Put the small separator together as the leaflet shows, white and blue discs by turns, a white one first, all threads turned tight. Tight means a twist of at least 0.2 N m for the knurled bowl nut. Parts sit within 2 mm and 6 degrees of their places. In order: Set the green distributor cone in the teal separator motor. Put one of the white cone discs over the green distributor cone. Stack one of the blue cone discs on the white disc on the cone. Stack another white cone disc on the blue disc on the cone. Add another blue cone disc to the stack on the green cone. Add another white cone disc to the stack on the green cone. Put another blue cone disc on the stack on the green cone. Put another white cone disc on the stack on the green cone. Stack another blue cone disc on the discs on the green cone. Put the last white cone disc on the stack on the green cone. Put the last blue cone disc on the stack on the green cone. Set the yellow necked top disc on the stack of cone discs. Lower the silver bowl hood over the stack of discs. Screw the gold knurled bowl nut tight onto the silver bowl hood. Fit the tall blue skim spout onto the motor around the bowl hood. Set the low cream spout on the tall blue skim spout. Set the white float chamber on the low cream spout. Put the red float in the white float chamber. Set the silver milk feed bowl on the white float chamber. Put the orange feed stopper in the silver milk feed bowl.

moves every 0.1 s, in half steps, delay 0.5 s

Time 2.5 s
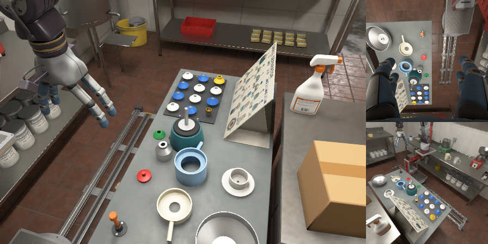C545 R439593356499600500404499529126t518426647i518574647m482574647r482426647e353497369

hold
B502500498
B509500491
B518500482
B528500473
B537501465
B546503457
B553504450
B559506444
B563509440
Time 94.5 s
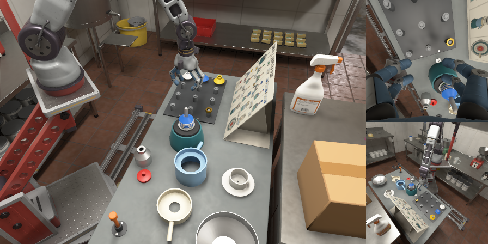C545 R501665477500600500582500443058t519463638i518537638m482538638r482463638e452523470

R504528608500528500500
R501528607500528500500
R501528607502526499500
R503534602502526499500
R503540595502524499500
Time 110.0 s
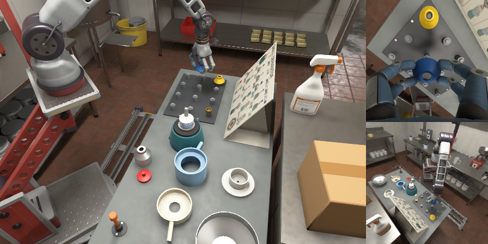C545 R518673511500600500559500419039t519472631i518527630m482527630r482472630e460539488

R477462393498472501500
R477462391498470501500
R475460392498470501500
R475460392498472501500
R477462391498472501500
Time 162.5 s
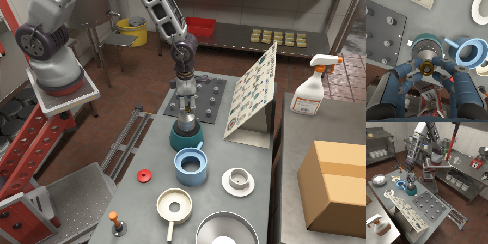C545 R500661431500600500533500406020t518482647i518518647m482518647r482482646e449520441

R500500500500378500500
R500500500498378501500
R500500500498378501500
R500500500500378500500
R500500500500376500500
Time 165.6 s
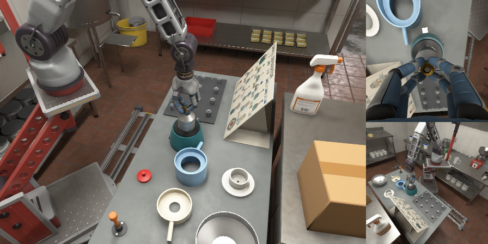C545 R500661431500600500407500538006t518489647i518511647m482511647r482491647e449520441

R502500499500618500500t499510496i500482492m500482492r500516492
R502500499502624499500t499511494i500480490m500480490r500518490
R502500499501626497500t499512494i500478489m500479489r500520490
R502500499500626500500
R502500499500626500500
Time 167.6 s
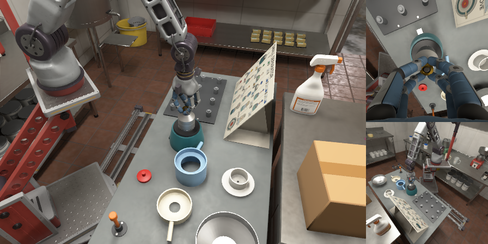C545 R500661431500600500567500426000t520494646i518509647m482508647r482489647e449520441

R503500501502624499500
R502500499501626497500
R503500501499626498500
R503500501500616500500
R503500501500574500500
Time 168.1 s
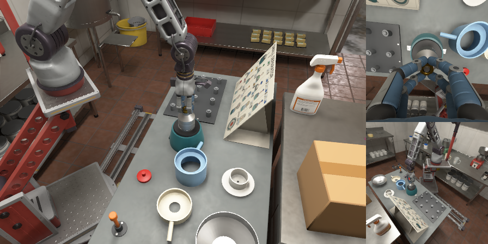C545 R500661431500600500462500408000t520495646i518509647m482508647r482489647e449520441

R503500501500530500500
hold
hold
R502500499499496498500r500520490
R502500499499494498500t499506496i500486492m500486492r500514492
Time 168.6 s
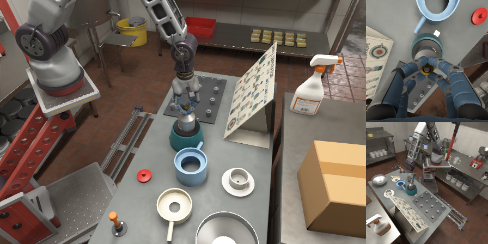C545 R500661431500600500401500489000t520495646i518509647m482508647r482489647e449520441

R502500499500490500500t499496499i500498497m500499497r500503497
R502500499500480500500t499489500i500508499m500508499r500494499
R502498499500444500500t499488501i500509500m500510500r500493500
R502498499500406500500t499489502i500509501m500510501r500492501
R500500500500386500500t499496501i500505501r500496501
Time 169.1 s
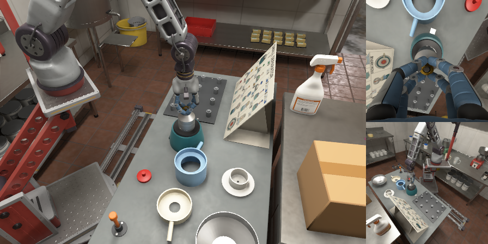C545 R500661431500600500400500494000t520495646i518509647m482508647r482489647e449520441

R500502500500382500500t499500500i500501500m500501500r500499500
R500500500500382500500m500499500
R500500500500382500500t500501500
R498500501500382500500
R500500500500382500500
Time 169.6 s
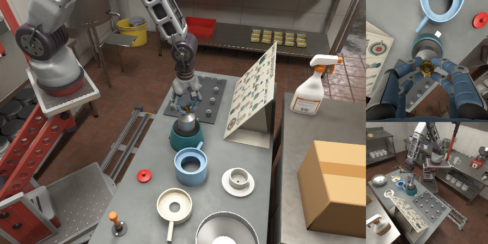C545 R500661431500600500415500447020t519482647i518518647m482518646r482482646e449520441

R500500500500382500500
R500500500500382500500
R500500500500380500500
R500500500500380500500
R500500500500382500500
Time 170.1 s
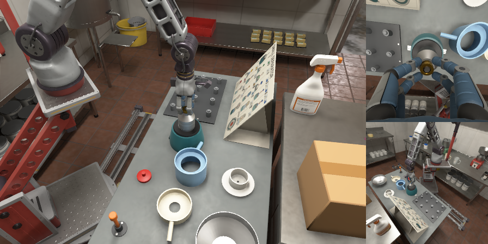C545 R500661431500600500505500400019t518482647i518518646m482518646r482482646e449520441

R500500500500382500500
R500500500500382500500
R500500500498382501500
R500500500497382499500
R500500500500382500500
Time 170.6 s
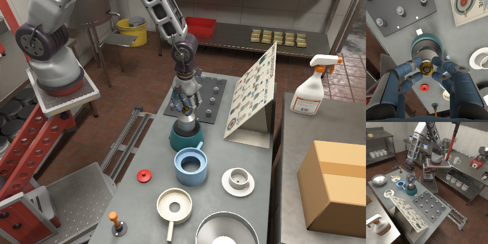C545 R500661431500600500590500457019t518482647i518518646m482518646r482482646e449520441

R500500500500382500500
R500502500500382500500
R500500500498382501500
R500500500498382501500
R501500502500382500500
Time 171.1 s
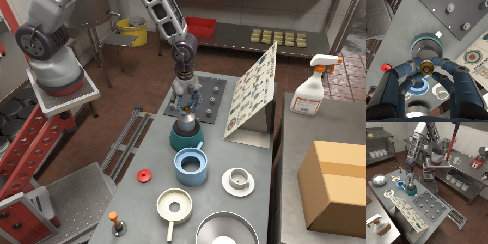C545 R500661431500600500581500559019t518482647i518518646m482518646r482482646e449520441

R500500500500382500500
R500500500498382501500
R500500500498390501500
R500500500500430500500
R500500500500472500500
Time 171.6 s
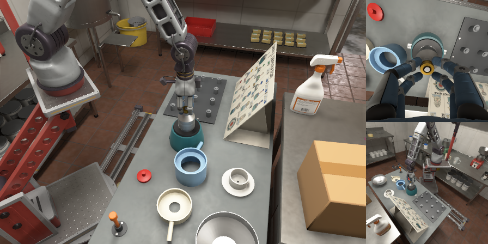C545 R500661431500600500488500599019t518482647i518518646m482518646r482482646e449520441

R500500500
hold
Rt500502500i500499500m500499500r500501500
Rt500505500i500495500m500496500r500504500
Rt500505500
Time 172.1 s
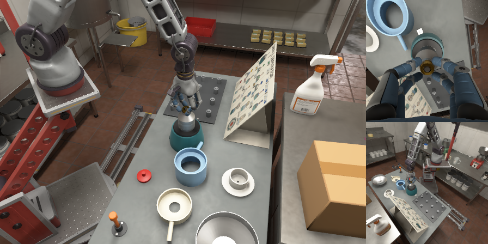C545 R500661431500600500418500557019t518482647i518518646m482518646r482482646e449520441

Rt500505500i500495500m500496500r500504500
Rt500505500i500495500m500496500r500504500
Rt500505500i500495500m500496500r500504500
Rt500505500i500500499m500496500r500504500
Rt500506499i500501499m500495500r500504500
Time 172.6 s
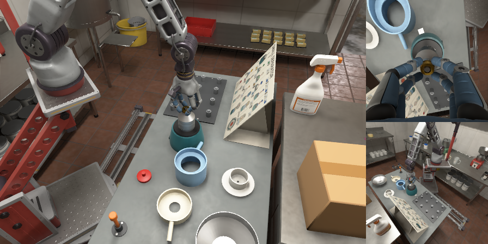C545 R500661431500600500417500556012t518487647i518515647m482515646r482485646e449520441

Rt500505499m500495500r500505500
Rm500497500r500505500
Rm500500499r500505499
Rt500506497i500493498m500491496r500507497
Rt500511494i500486494m500484492r500514492
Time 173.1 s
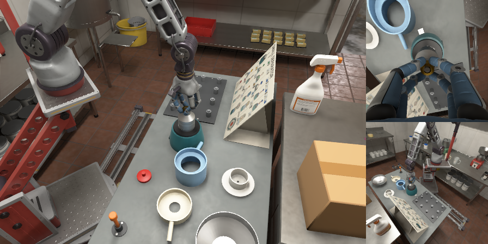C545 R500661431500600500417500556005t518492647i518513646m482511647r482490647e449520441

Rt499515492i500481491m500478489r500519489
R500500500500506500500i500481491
R500500500500542500500r500519490
R500500500500578500500
R500500500502598499500
R500500500502602499500
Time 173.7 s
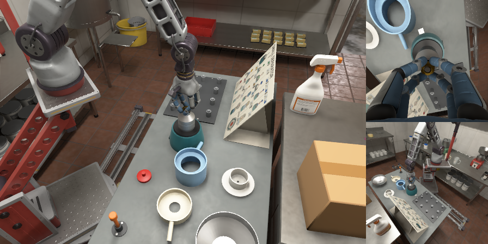C545 R500661431500600500417500556002t520494646i518512646m482509647r482492647e449520441

R500500500500602500500
R501500502500602500500
R501500502502602499500
R500500500502604499500
R500500500500604500500
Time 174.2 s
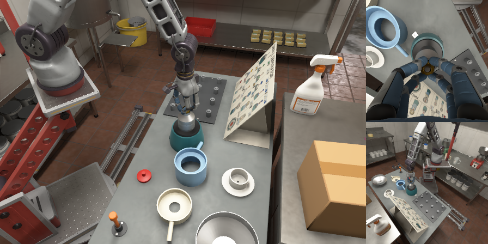C545 R500661431500600500460500592002t520494646i518512646m482509647r482492647e449520441

R501500502500602500500
R501500502500602500500
R501500502502602499500
R501500502501604497500
R501500502499606498500
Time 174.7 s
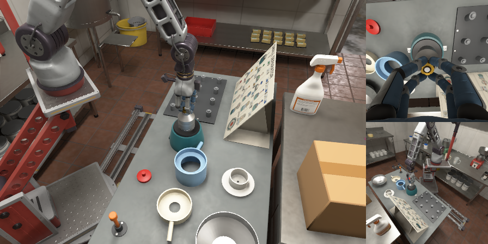C545 R500661431500600500549500587002t520494646i518512646m482509647r482492647e449520441

R501500502500604500500
R501500502502604499500
R501500502502606499500
R501500502500600500500
R503500501500566500500
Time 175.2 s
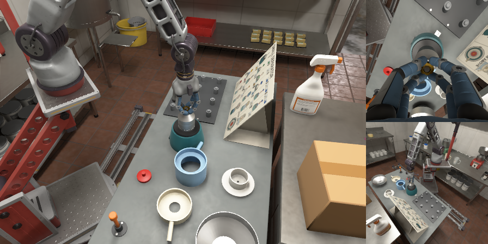C545 R500661431500600500599500514002t520494646i518512646m482509647r482492647e449520441

hold
hold
R502500499499516498500
hold
hold
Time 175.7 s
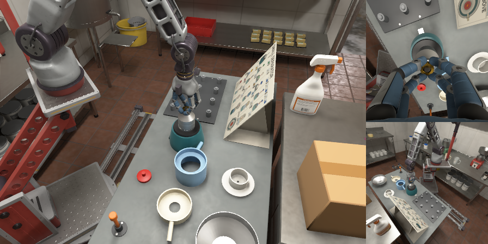C545 R500661431499600500577500436003t520493647i518512646m482509647r482493647e449520441

Rt499514493i500482492m500480490r500517491
Rt499496502i500498500m500498499r500500501
Rt499463506i500532506m500534506r500462506
Rt499440502i500551503m500558502r500437501
Rt499446498i500557499m500552500r500440498
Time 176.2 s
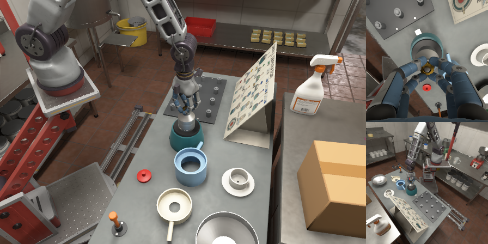C545 R500661431500600500576500434003t520493647i518512646m482509647r482493646e449520441

R500500500t500468494i500538494m500538493r500462493
Rt500486496m500519495
Rr500494498
Rt500497499
Rt500497499
R500500500500496500500t500498499
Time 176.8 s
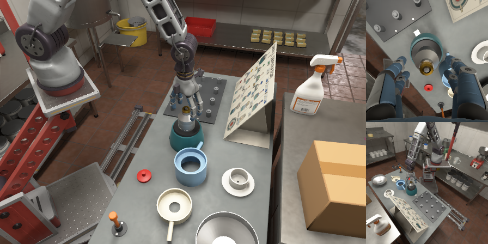C545 R500661431500600500571500430111t519436650i518562650m482560651r482436650e449520441

R500498500501470502500t499500500
R500496500501442502500t500501500
R500488500500452500500
R500476500
R499454498500496500500
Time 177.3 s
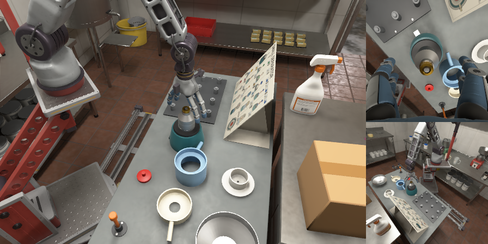C545 R500661431500600500571499429126t519425646i518574646m482574647r482426646e449520441

R502436495500496500500
R502446478500490500500
R505474457500484500500
R506514433500474500500
R506544416500466500500
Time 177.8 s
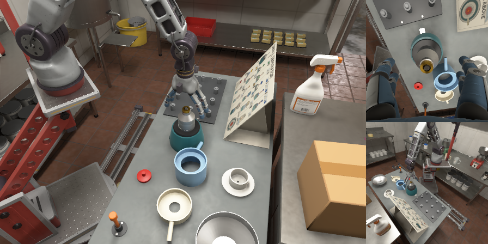C545 R500658431500600500588500453126t519426646i518574646m482574647r482426646e446517442

R507562407500462500500
R508564405498462501500
R509566406498462501500
R508566411500462500500
R505568425500468500500
